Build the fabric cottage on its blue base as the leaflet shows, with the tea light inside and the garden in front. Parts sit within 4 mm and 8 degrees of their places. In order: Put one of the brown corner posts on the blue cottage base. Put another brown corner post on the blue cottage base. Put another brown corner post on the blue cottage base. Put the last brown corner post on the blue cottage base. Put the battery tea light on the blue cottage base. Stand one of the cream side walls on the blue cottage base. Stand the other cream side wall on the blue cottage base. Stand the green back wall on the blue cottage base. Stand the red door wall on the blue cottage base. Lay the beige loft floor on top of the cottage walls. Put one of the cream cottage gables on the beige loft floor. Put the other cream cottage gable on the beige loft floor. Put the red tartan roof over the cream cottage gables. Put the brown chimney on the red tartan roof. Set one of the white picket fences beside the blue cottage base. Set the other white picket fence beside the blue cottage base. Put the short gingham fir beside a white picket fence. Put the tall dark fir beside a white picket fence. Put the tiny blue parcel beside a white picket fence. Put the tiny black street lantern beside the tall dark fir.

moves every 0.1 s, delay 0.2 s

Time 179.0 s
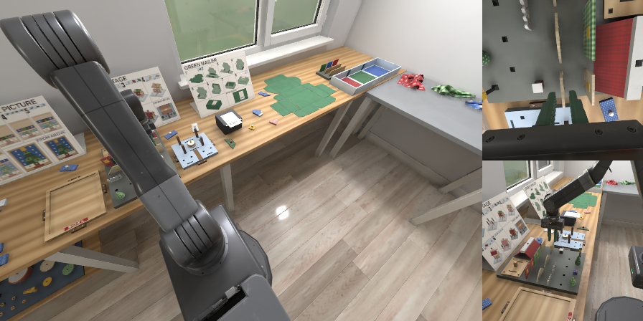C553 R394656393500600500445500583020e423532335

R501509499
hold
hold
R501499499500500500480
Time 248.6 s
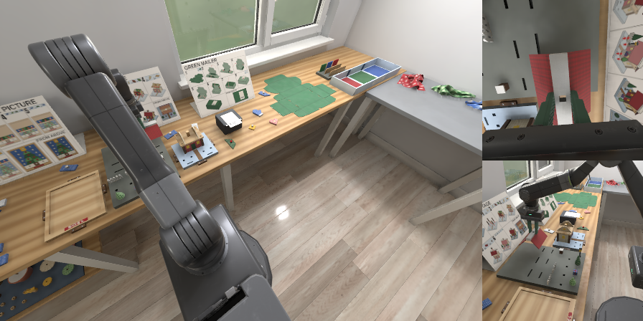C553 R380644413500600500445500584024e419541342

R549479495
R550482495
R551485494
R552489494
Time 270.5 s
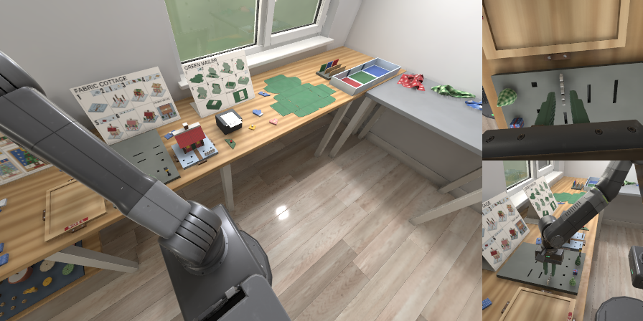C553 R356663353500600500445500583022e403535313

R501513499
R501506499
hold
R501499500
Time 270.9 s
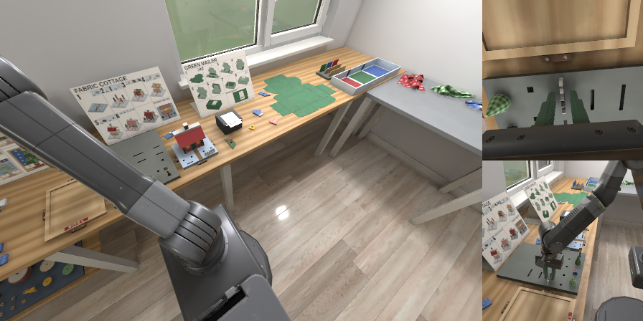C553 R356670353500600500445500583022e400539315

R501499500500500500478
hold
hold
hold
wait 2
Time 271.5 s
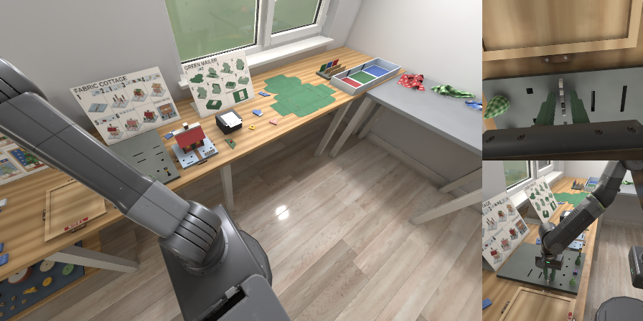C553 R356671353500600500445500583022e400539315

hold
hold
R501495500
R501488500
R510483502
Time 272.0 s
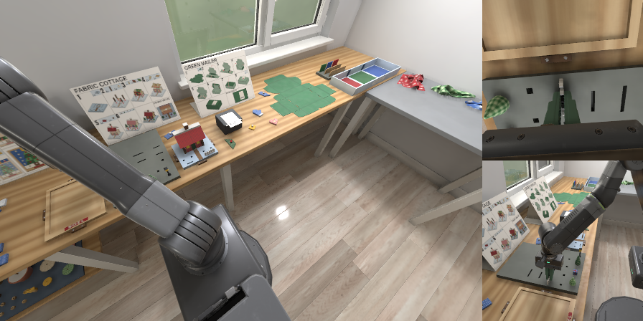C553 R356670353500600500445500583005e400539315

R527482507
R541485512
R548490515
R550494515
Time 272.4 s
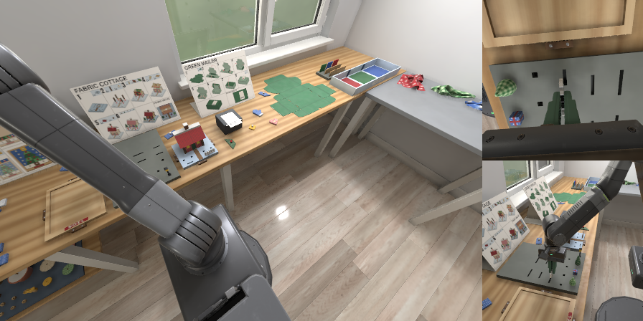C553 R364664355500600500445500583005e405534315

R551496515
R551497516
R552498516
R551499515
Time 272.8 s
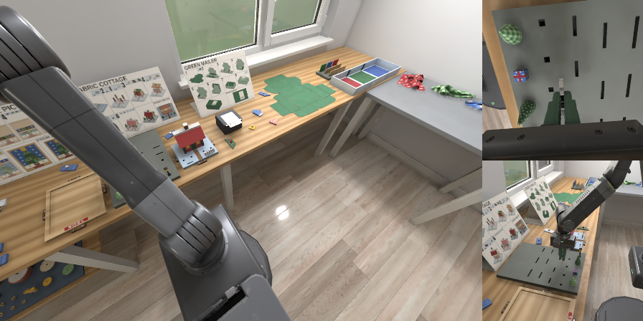C553 R386661362500600500445500583005e417528319

R551500515
R551501515
R551502515
R551503515
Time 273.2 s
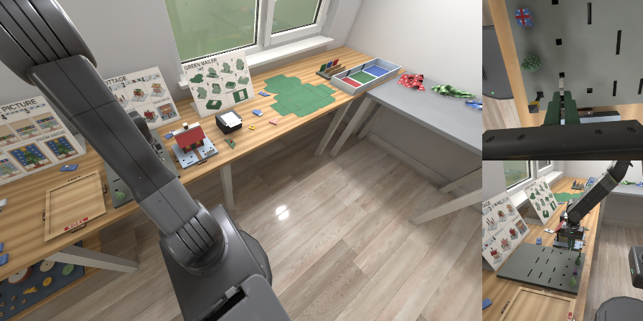C553 R408661370500600500445500583005e427525324

R550505515
R543508513
R532511509
R519509505
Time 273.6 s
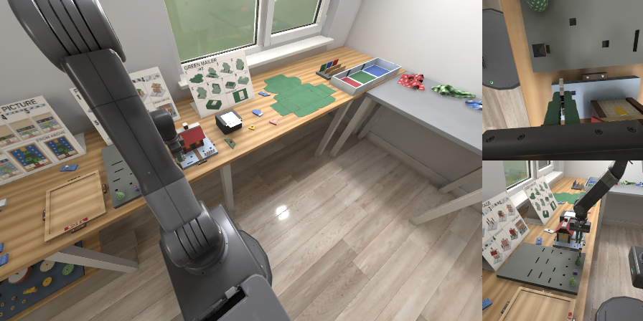C553 R430664377500600500445500583005e437524331

R507504502
hold
hold
hold
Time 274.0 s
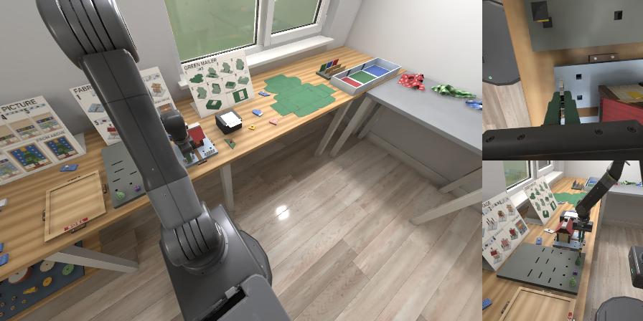C553 R437667379500600500445500583005e441526337

hold
hold
R499500498
hold
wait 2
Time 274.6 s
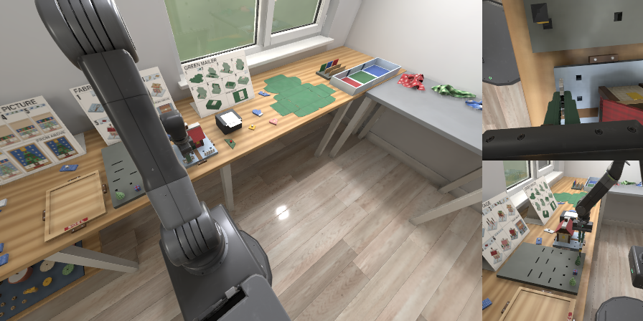C553 R436667379500600500445500583005e440526336

R501501500
R501504500
R500506499
R500506499
R500506499
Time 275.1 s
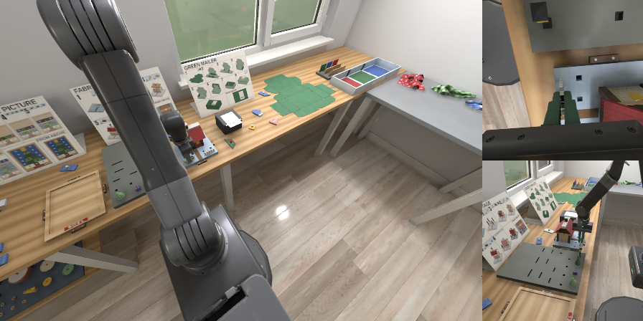C553 R436668379500600500445500583005e440526337

R500505499
R500503499
hold
hold
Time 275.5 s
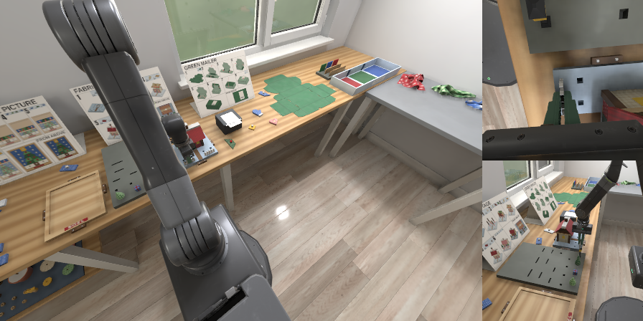C553 R436671379500600500445500583005e439528339

R500499499
hold
hold
hold
R500500499500500500511
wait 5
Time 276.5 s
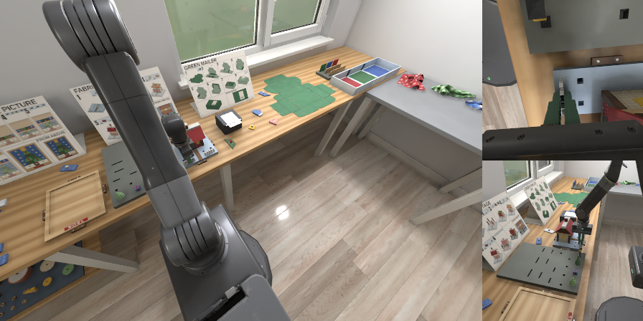C553 R436671379500600500445500583011e439528339

R500494499500501500500
R499481498500503501500
R494472494501507501500
R485475488501513501500
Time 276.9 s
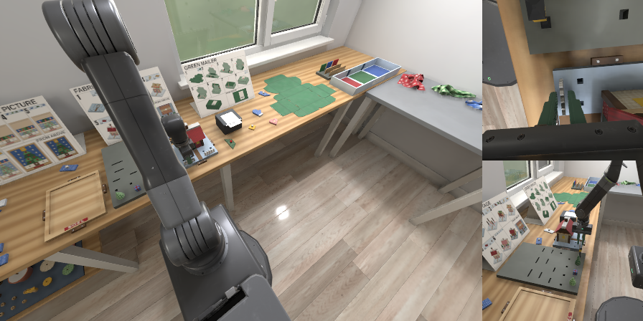C553 R436670379500600500445500584016e439528339

R477482483500517502528
R473487480500518502500
R473490479500519502500
R473492479500519502500
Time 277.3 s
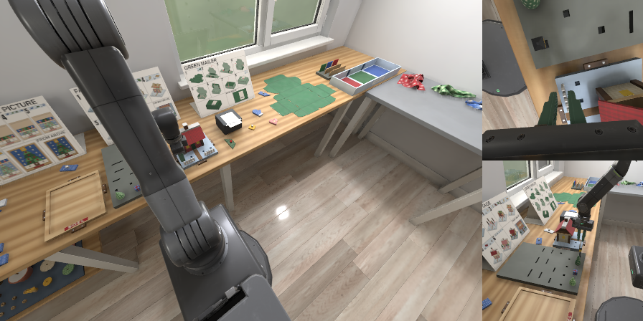C553 R428659373498600501464498593016e440520325

R472492480500519503500
R472493479500518503500
R472494479500518502500
R472495479500519502500
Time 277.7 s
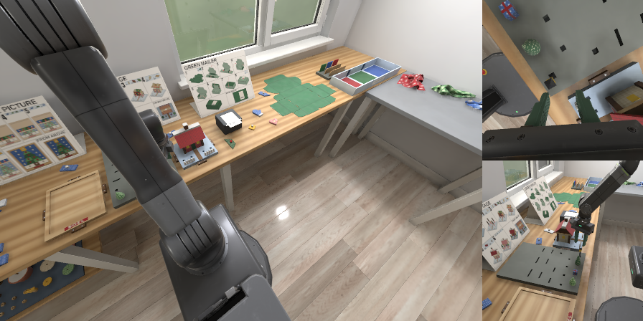C553 R416655364495600502493497600044e437518317

R472496479501519502500
R472497479501519503500
R472497479500519503500
R472497480500518502500
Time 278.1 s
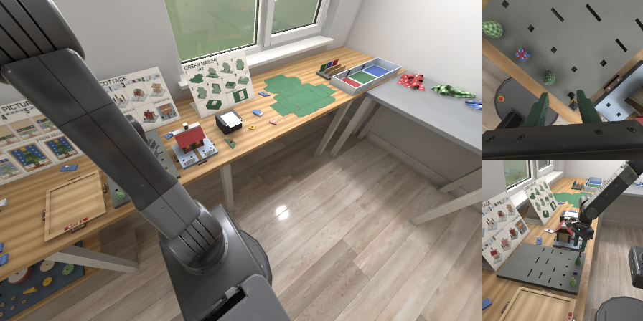C553 R405654356494600505518496598044e434517311

R472498480500518502500
R472500479500519503500
R472501479500519503500
R472501479500519502500
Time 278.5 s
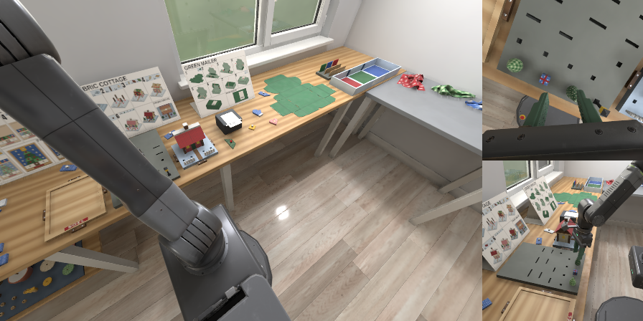C553 R392653347493599508545497589044e430517305

R473503480500519502500
R474506480500518503500
R477508483500517503500
R483510488500514502500
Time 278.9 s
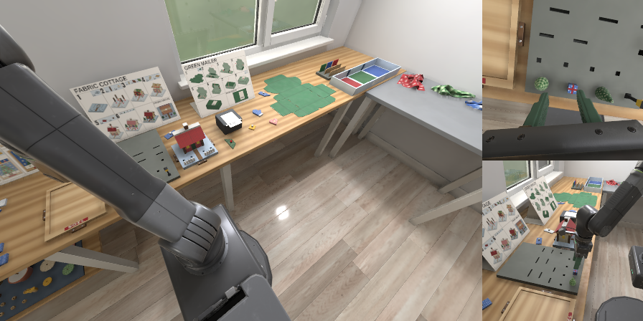C553 R378654337492599511572498570044e421519298

R491510493500509501500
R497506497500504501500
hold
hold
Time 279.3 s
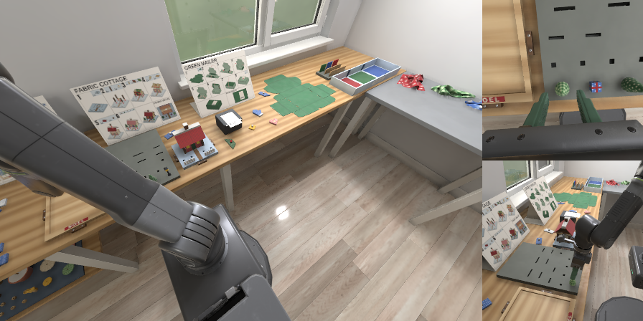C553 R372658332492599513583499556044e416522297

hold
hold
R502499500
R502499501
hold
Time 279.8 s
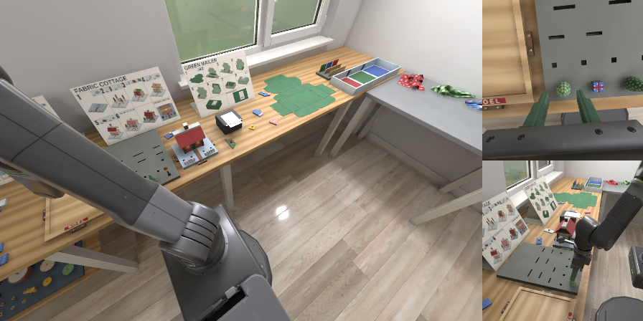C553 R372659332492599513583500556044e416522297

hold
hold
R501508499
R501516499
R501520500
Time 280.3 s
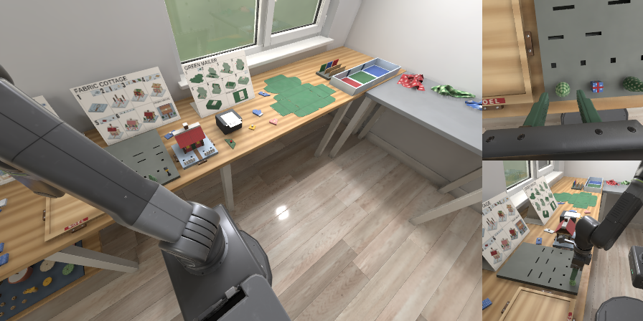C553 R372659332491599513583500556044e415523297

R501520500
R501517500
R501513500
hold
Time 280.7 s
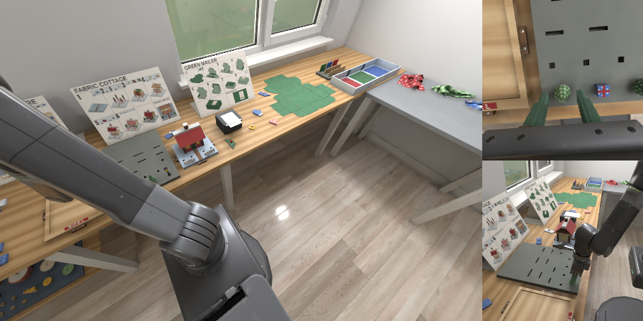C553 R372667332492599512583500555044e409527299

R501501499
hold
R501500500500500500479
hold
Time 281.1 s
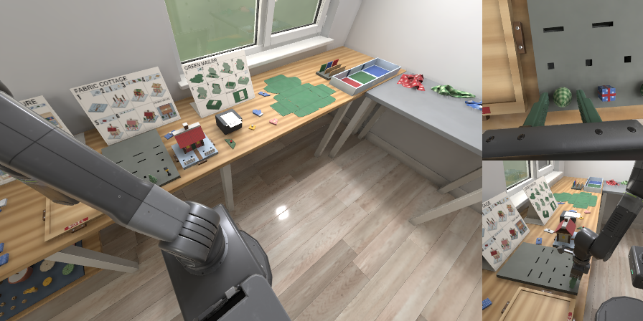C553 R372670332492599513583500555044e406529300

hold
hold
hold
hold
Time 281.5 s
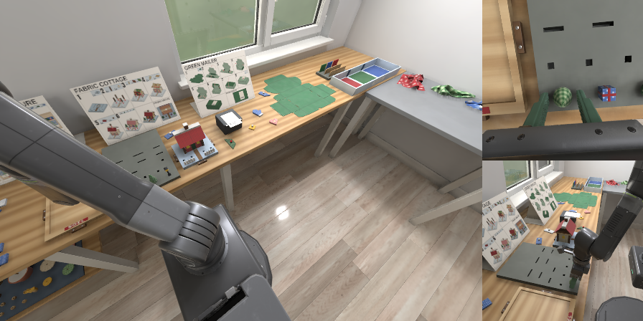C553 R372671332492599513583500555043e406529300

R501495500
R501487500
R507480504500500500490
R517474512
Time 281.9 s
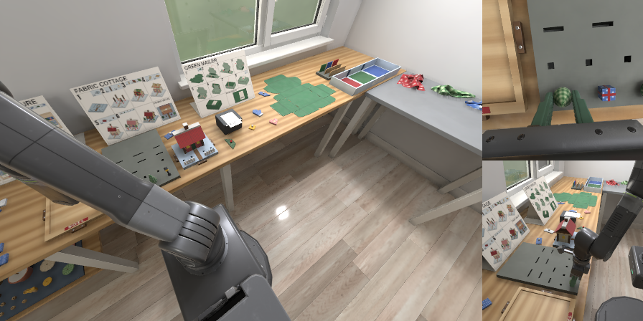C553 R372670332492599513583500555029e407528300

R527474521
R535478527
R539483531
R540486532
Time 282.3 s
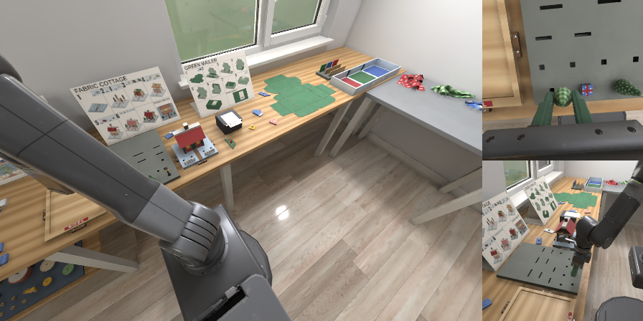C553 R380659339491599512583500556029e421520302

R541488532
R541490532
R541491532
R541492532
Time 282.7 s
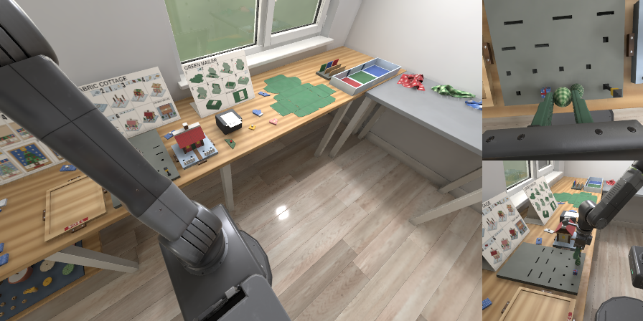C553 R395653351491599512583501556029e431517306

R541493533
R541494533
R541495533
R541496532
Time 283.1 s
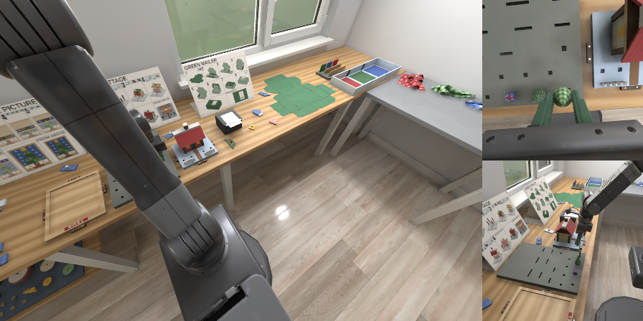C553 R413650365491599512583501556029e440515312

R541497533
R542499533
R541500533
R541501533
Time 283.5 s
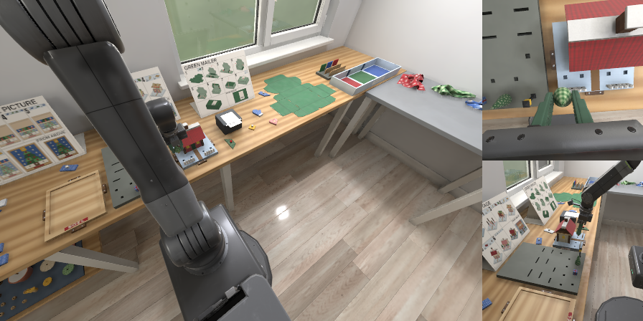C553 R433648382491599512583501556029e450516322

R541504533
R540508532
R533518526
R522532517
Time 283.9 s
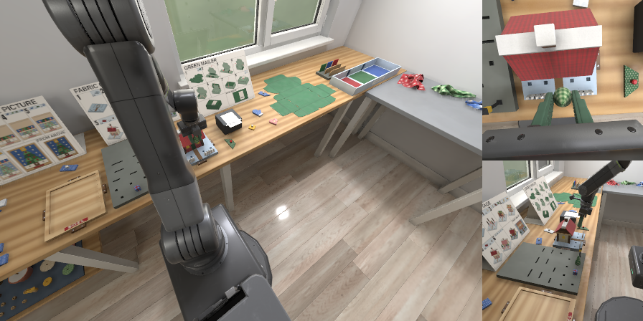C553 R449649395491599512583501556029e455519330

R511537509
R504532502
R501520499
R500508498
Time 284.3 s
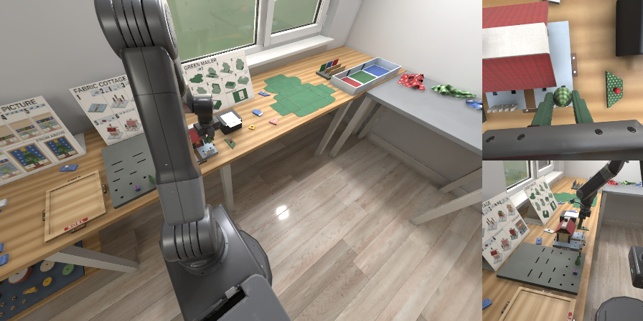C553 R459661403492599512583500556029e458527344

hold
hold
hold
hold
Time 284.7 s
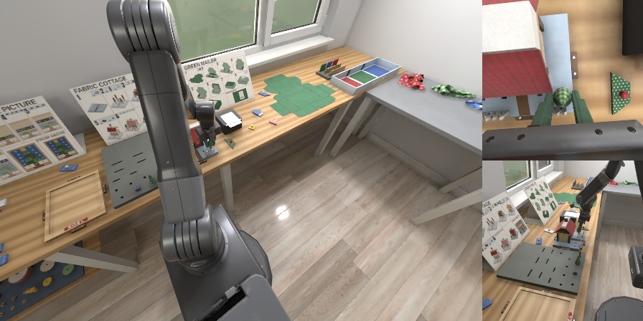C553 R460667403492599512583500555029e457530348

hold
R499499499
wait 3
R499502498
R499504498
R500505499
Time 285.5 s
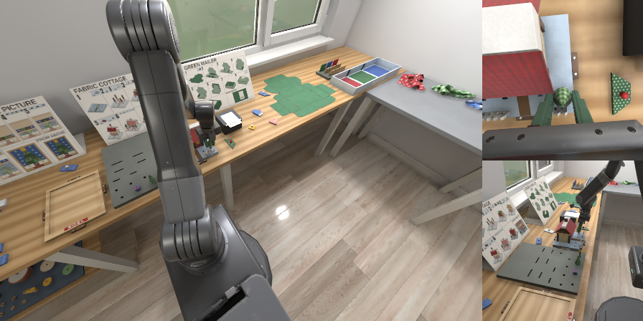C553 R459667403492599512583500555029e457530348

R500506499
R500506499
R500506499
R500503499
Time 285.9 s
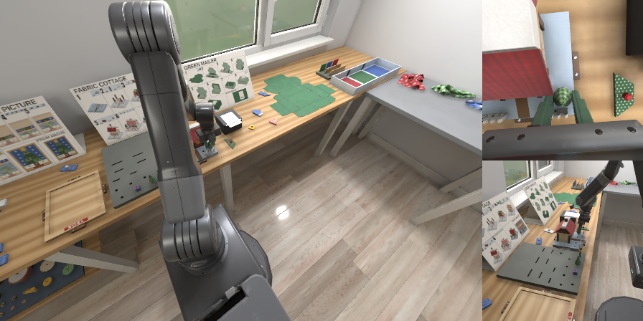C553 R459669403492599512583500555029e456531349

hold
hold
R500500499500500500510
R500500499500500500506
hold
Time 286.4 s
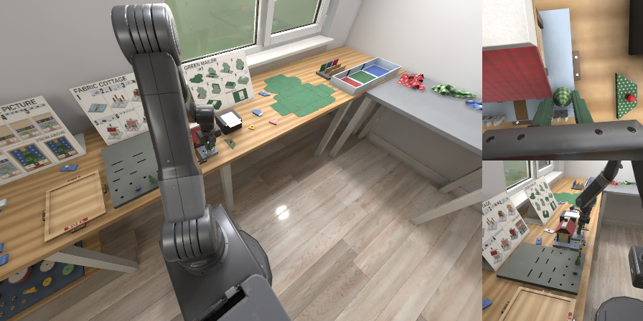C553 R459671403492599513583500555029e456532350

hold
R500490499
R500475499
R494467493
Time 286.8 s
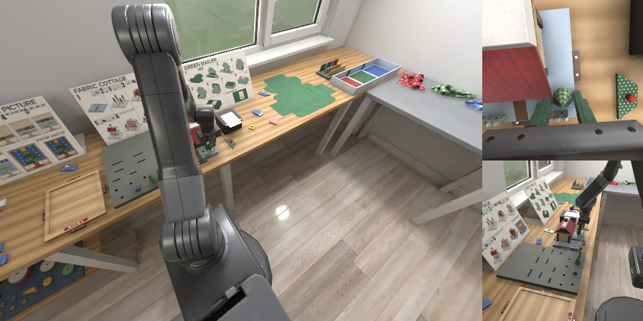C553 R459671403492599512583500555035e456531349

R483468484
R472475476500500500509
R466483470
R464489467
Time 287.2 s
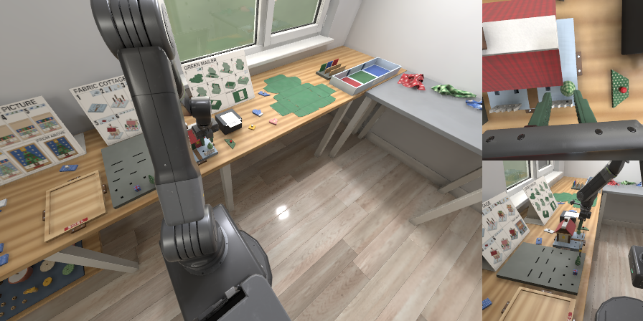C553 R456659400492599513583500555035e456524340

R463492466
R463493467
R463494467
R462495466
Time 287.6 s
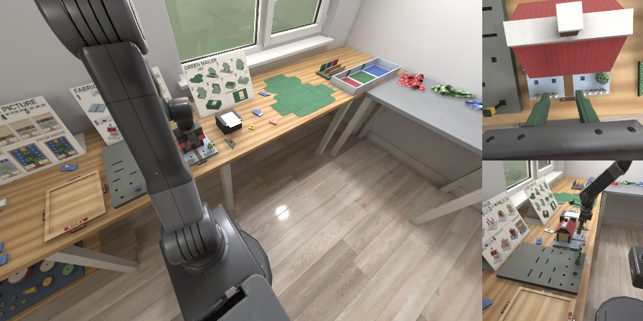C553 R440653386492599513583500555044e450518327

R462496466
R463497466
R463498466
R463500467
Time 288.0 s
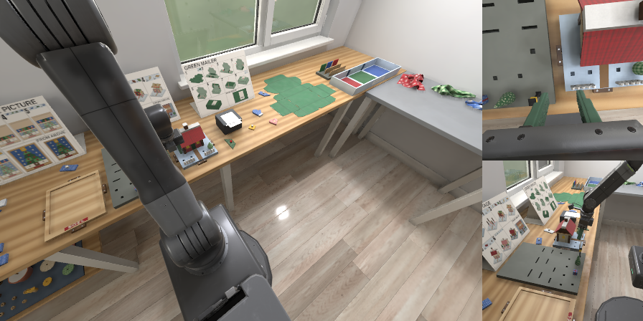C553 R422651370492599513583499555044e442515314

R463502468
R468505472
R477509479
R487508488
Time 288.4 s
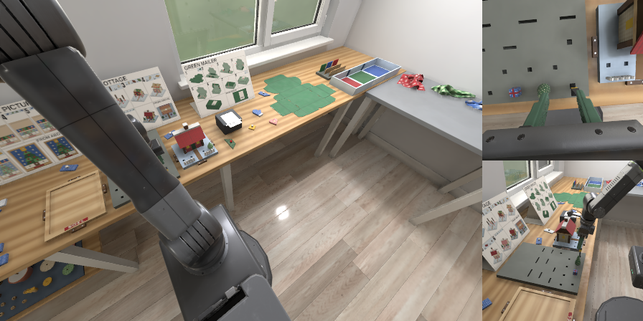C553 R407651357492599513583499555044e437515308

R495504496
hold
hold
hold
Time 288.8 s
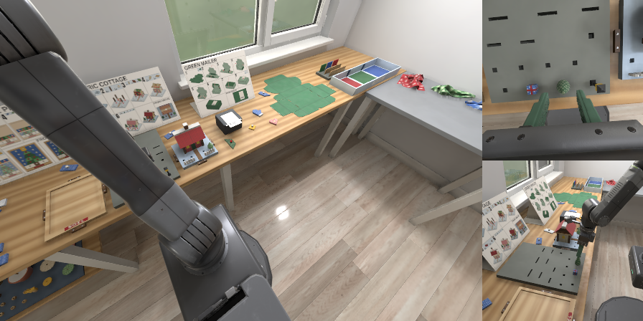C553 R401654351492599513583500555044e432516307

hold
hold
R501500500
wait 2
R502511500
R502522500
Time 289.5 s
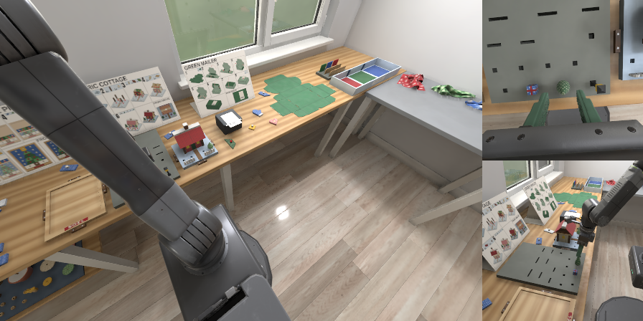C553 R401654351492599512583500555044e432516307

R500527500
R500526500
R501524499
R501519499
